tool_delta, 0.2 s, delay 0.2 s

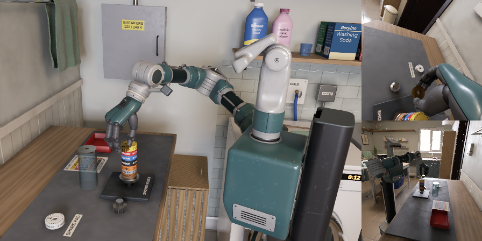R -147 388 826, 1 100 0, -69 0 -72, 23, tips 15 28 124, 24 67 125, 6 65 125, -10 43 56, -22 42 51. Base. Camera 580, 2 34 94, 100 -5 0

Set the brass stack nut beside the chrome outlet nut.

R518520536499500535486t502516495i499490497m500493497r500500500l501499501 B500500500
